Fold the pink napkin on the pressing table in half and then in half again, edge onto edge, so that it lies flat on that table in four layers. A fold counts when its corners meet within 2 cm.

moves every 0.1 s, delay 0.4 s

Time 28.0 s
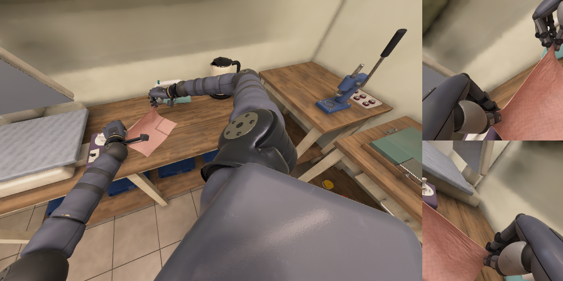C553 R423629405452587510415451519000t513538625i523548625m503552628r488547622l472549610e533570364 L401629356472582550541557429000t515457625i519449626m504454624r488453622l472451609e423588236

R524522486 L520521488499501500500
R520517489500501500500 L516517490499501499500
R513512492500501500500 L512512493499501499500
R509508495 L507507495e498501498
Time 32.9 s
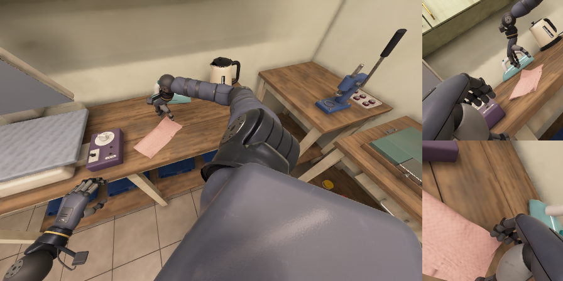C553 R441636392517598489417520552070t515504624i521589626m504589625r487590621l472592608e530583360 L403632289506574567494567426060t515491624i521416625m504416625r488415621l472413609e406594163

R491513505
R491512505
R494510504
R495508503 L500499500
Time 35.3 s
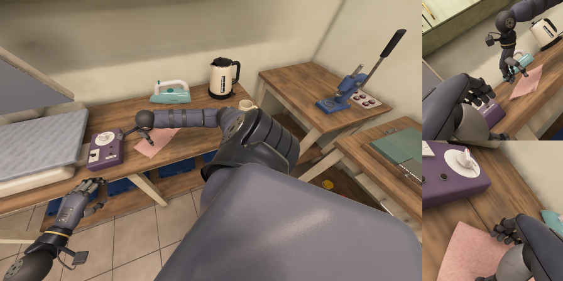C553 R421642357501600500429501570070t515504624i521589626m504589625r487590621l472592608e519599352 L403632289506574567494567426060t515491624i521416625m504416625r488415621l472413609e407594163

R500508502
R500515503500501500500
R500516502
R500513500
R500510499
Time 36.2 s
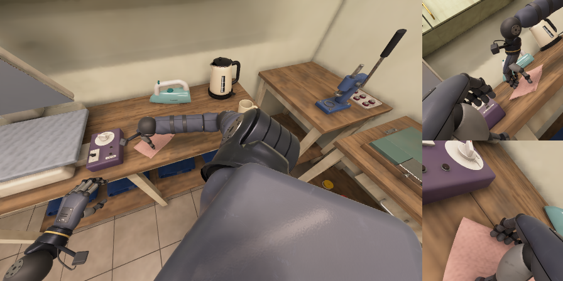C553 R421650357500600500430500571070t515504624i521589626m504589625r487590621l472592608e519603350 L403632289506574567494567426060t515491624i521416625m504416625r488415621l472413609e407594163

R503503496500491500500
R504503493500486500500
R506503489500482500500
R508503485500481500500
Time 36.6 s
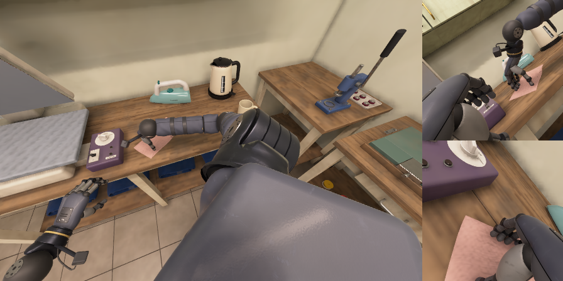C553 R420652357500600500429499571071t515504624i521589626m504589625r487590621l472592608e519603349 L403632289506574567494567426060t515491624i521416625m504416625r488415621l472413609e406594163

R508503483500481500500
R508503482500481500500
R509503482500481500500t500497501m500500501
R509503483500481500500
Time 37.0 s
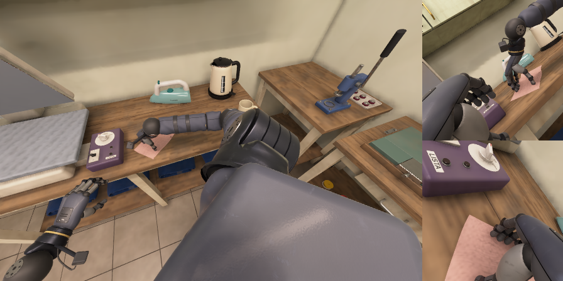C553 R421652354500600500417500556069t515506624i521589626m504589625r487590621l472592608e522600351 L403632289506574567494567426060t515491624i521416625m504416625r488415621l472413609e407594163

R508503483499481500500
R508503482499481500500t501497500
R509503482500481500500t501502500i500498500m500499500r500494500l500495501
R508503484500481500500t502512499i500494500m500496499
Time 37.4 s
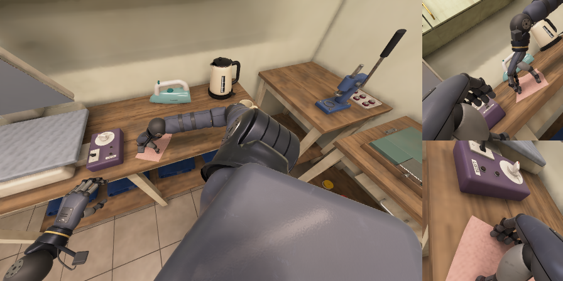C553 R425652347500600501405500530069t514506624i521589626m504589625r487590621l472592608e527596354 L403632289506574567494567426060t515491624i521416625m504416625r488415621l472413609e407594163

R507503486499481500500t502521498i500489500m501494499l500496500
R504503490499484500500t503520498i500490499m501493499r500496500l500499499
R503503494499488500500t502513499i500491499m500492500r500493500l500496498
R502502497499493500500t501505499i500493499m500492500r500490500l499493498
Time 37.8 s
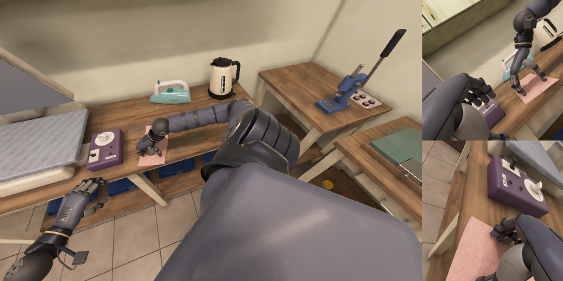C553 R428652340500600501400500502069t514505625i521589626m504589626r487589622l472590609e530592356 L403632289506574567494567426060t515491624i521416625m504416625r488415621l472413609e407594163

R501500499t501500500i500495500m500493500r500490500l499492498
R500496499m500495500r500492500l499494499
R500492499t500498501r500494500l500495500
R500493500t500492501i500505501m500504501r500507500l500507500
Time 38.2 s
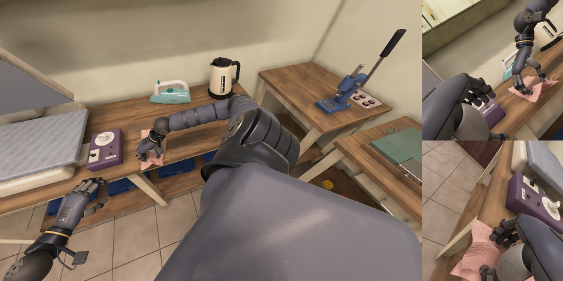C553 R430652336500600500402500478042t515523623i521578625m504581624r487582622l473582611e530589358 L403632289506574567494567426060t515491624i521416625m504416625r488415621l472413609e406594163

Rt500484501i500514501m500514501r500517500l500517500
Rt500483500i500515500m500515500r500518500l500518499
Rm500511500
Rr500505500
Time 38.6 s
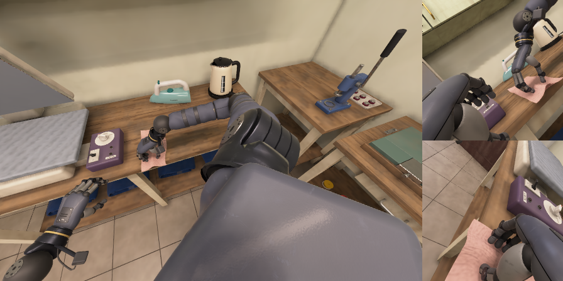C553 R430650335500600500403500476035t515523624i521573625m504573625r487571622l472572609e530588358 L403632289506574567494567426060t515491624i521416625m504416625r488415621l472413609e407594163

Rt500498500
R500497500t500508500i500494500m500495500r500495500l500493501
R500491500t500507500m500493500r500491500
R500489499501502502500i500494500m500495500r500495500l500494500
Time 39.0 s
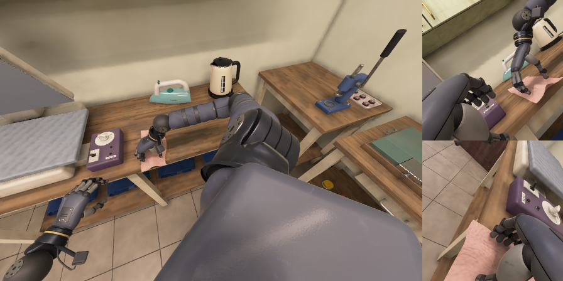C553 R430649335500600499403500476067t515506624i521588625m504588625r487588622l472590609e530588358 L403632289506574567494567426060t515491624i521416625m504416625r488415621l472413609e407594163

R501491499502506504500t500505500i500495500m500495500r500495500l500497500e506494502
R502493499503510505500i500497500m500499500
R502491497504514507500t501518498i500491499m500495499
R503490495505516508500t500504500i500497500m500498500
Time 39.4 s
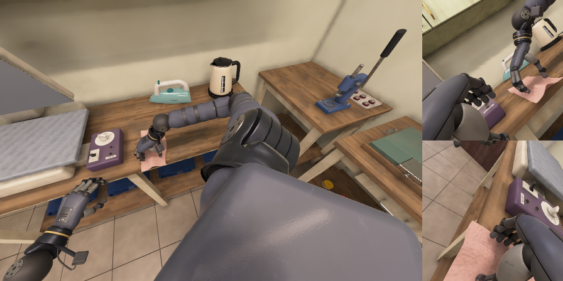C553 R430648335500600499403500476060t515510624i521585625m504585625r487585622l472585609e530587359 L403632289506574567494567426060t515491624i521416625m504416625r488415621l472413609e407594163

R503490494505516509500t501515498i500491499m500493499
R503491492505516509500t499492501i500503501m500500501
R503492491505516508500
R503493491505516508500m500503500
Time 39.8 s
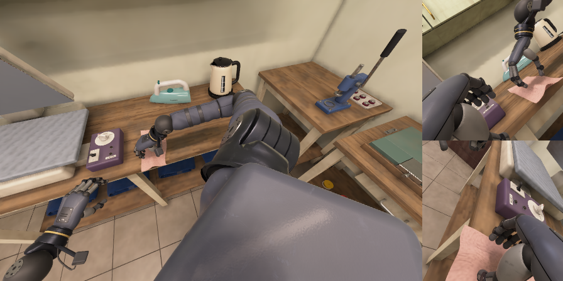C553 R430644335492600504401493491048t515517624i521579625m504581625r487580622l472582609e534586359 L403632289506574567494567426060t515491624i521416625m504416625r488415621l472413609e407594163

R503495490505516509500
R504497489505516509500
R504499488505516508500
R504501488506516508500
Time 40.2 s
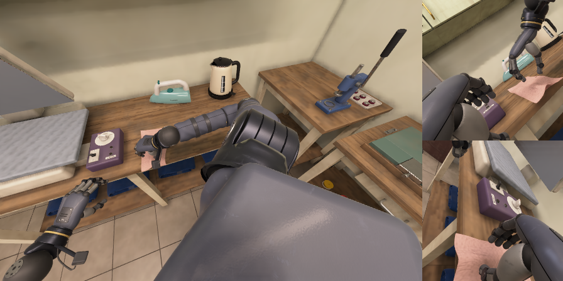C553 R431639332482597515403480514044t515519624i521577625m504578626r487580622l472582609e538593354 L403632289506574567494567426060t515491624i521416625m504416625r488415621l472413609e406594163

R504503488506516509500
R503505489505516509500
R503508491505516508500
R503510492505515508500e494521470
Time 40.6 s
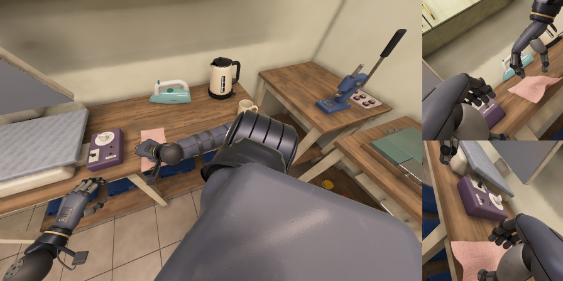C553 R433638327474593527413466535049t514515624i521579626m504580625r487580622l472582609e538606344 L403632289506574567494567426060t515491624i521416625m504416625r488415621l472413609e406594163

R501511494505515508500e492519472
R500511495505516509500e491517471
R500511496506516509500
R500512497506516508500
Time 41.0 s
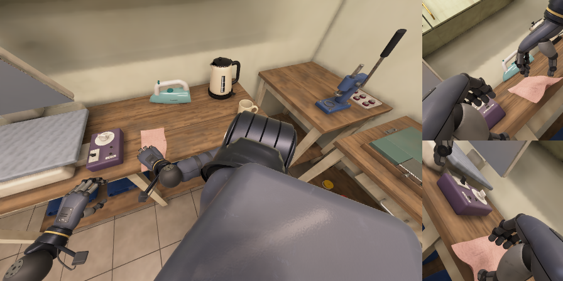C553 R434640323471587541429452552049t514515624i521579626m504580625r487580622l472582609e537619329 L403632289506574567494567426060t515491624i521416625m504416625r488415621l472413609e406594163

R500513498505516508500
R499510500504514508500
R499507500503512506500
R498507504502508504500
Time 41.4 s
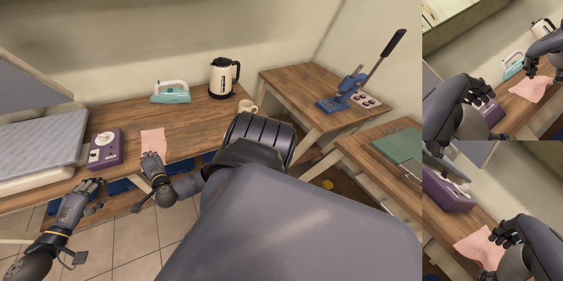C553 R435644321471579554451439562049t514515624i521579626m504580625r487580622l472582609e534627317 L403632289506574567494567426060t515491624i521416625m504416625r488415621l472413609e407594163

R496509511
R495509515
R495506516500500500500
R496505514
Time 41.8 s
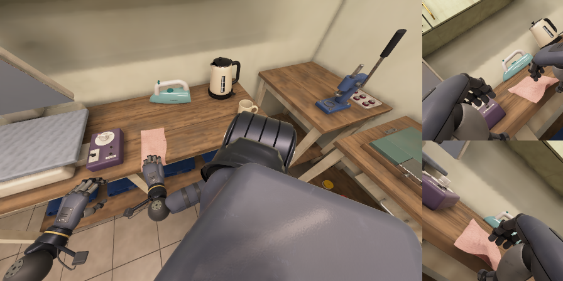C553 R435649321475572565472431566049t514515624i521579626m504580625r487580622l472582609e528631306 L403632289506574567494567426060t515491624i521416625m504416625r488415621l472413609e407594163

R497506509
R498509505
R499511502e498500502
R500511500e498500502
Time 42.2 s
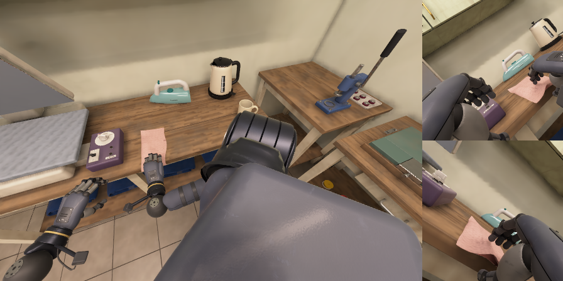C553 R433652327476571566476429566049t514515624i521579626m504580625r487580622l472582609e527631307 L403632289506574567494567426060t515491624i521416625m504416625r488415621l472413609e407594163

R501508500
R501505498
R501503496
R502502495
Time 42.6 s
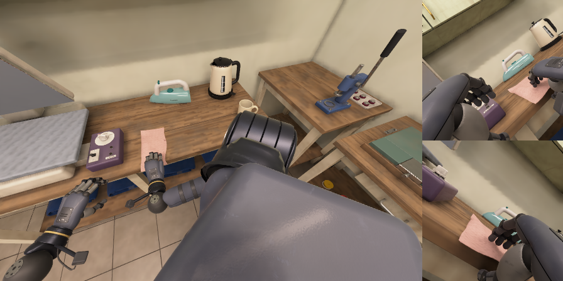C553 R432656330476571566476429566049t514515624i521579626m504580625r487580622l472582609e526631308 L403632289506574567494567426060t515491624i521416625m504416625r488415621l472413609e407594163

R502501494m500498500
R502501495i501497499
hold
R501498498m500497500
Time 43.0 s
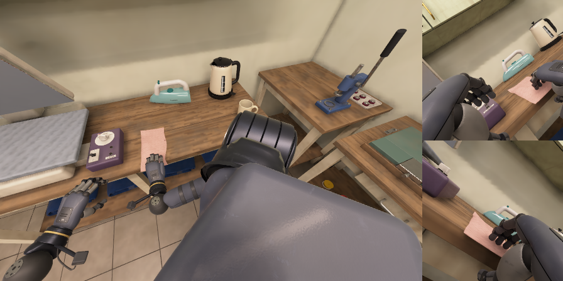C553 R432658329476570567476429566051t514515624i521581626m504581625r487580622l472582609e525631308 L403632289506574567494567426060t515491624i521416625m504416625r488415621l472413609e406594163

R500495499i500497500
R500492501
R499491504i499500500m500501500
R498493505m500501500
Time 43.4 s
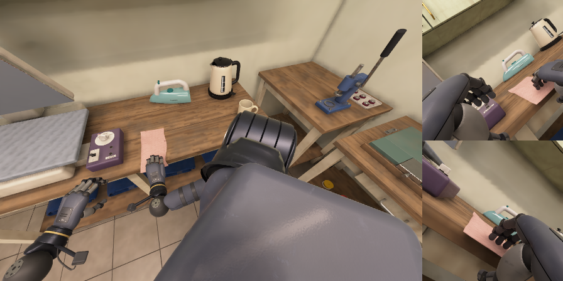C553 R433658328476570567476429566051t515515624i521581625m504581625r487580622l472582609e526631307 L403632289506574567494567426060t515491624i521416625m504416625r488415621l472413609e406594163

R498496505i500501500
R499498504
R499499502
hold
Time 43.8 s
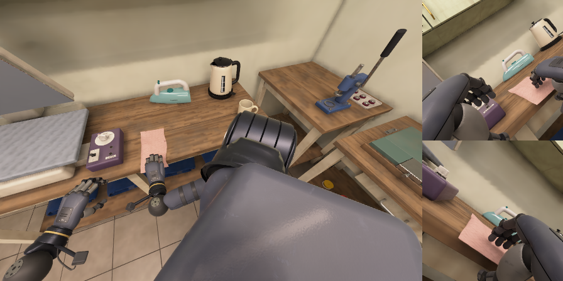C553 R433655328476571566475429566049t515515624i521578625m504578625r487580622l472582609e526631308 L403632289506574567494567426060t515491624i521416625m504416625r488415621l472413609e407594163

hold
hold
R501498499t500505500i500495500m500495500r500495500l500496500
R501497499
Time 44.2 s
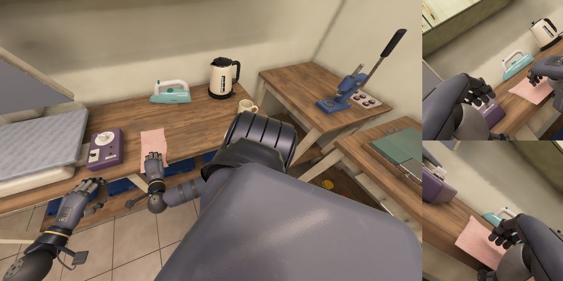C553 R432654329476571566476429566049t515515624i521579625m504579625r487580622l472582609e526630308 L403632289506574567494567426060t515491624i521416625m504416625r488415621l472413609e407594163

R501497499i500495500m500495500r500495500l500496500
R501497498t500504500i500496500m500495500r500495500l500496500
R501498498t500504500i500496500m500495500r500495500l500496500
R501499498t500504500i500496500m500495500r500495500l500496500
R501499498t500504500i500496500m500495500r500495500l500495500
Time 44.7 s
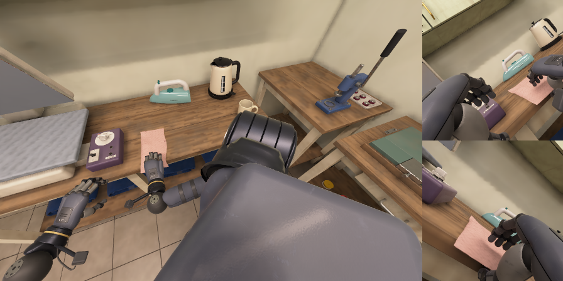C553 R432653329476571566475429566043t515518624i521575625m504576625r487577622l472579609e526630308 L403632289506574567494567426060t515491624i521416625m504416625r488415621l472413609e406594163

Rt500504500i500496500m500495500r500494500l500495500
R500499499t500505500i500496500m500495500r500494500l500495500
R500499498t500505500i500496500m500495500r500494500l500495500
R501499498t500505500i500496500m500495500r500494500l500495500
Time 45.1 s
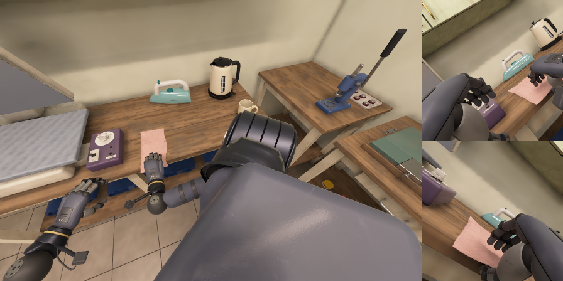C553 R433652328476571566476429566033t515522624i521570625m504570625r487571622l472575609e526630308 L403632289506574567494567426060t515491624i521416625m504416625r488415621l472413609e407594163

R501499498t500505500i500496500m500495500r500494500l501494500
Rt500505500i500496500m500495500r500494500l501494500
R500500498t500505500i500496500m500495500r500494500l500494500
R501500498t500505500i500496500m500495500r500494500l500494500
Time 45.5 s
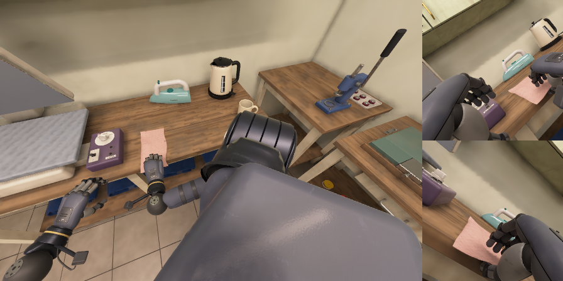C553 R433652328476571566476429566022t515527625i521566625m504564625r487564622l472568609e526631308 L403632289506574567494567426060t515491624i521416625m504416625r488415621l472413609e407594163

Rt500505500i500496500m500495500r500494500l500494500
R501499499t500505500i500496500m500495500r500494500l500494500
Rt500505500i500496500m500495500r500494499l500494500
R500500499t500506499i500495500m500494499l500494500
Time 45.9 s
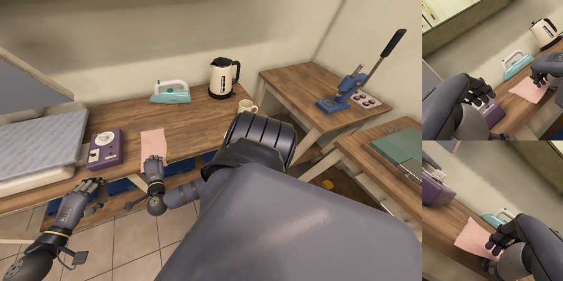C553 R433652327476571566476429566011t515533625i521561625m504557625r487556622l473561609e527631307 L403632289506574567494567426060t515491624i521416625m504416625r488415621l472413609e407594163

R500500499t500508499i500495500m500493499
R500497500t500506500i500495500m500498499
R500493501t500504499i500494499
R499489503t500506498m500496498
